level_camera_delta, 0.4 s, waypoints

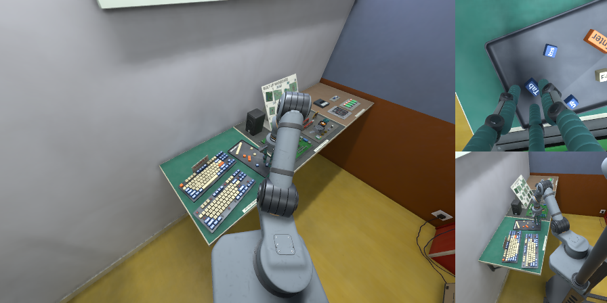R 252 750 588, 1 100 0, -94 0 34, 32. Base. Camera 790, 0 74 67, 100 0 0

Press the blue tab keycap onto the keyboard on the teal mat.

R500513502500500500500 B500500500
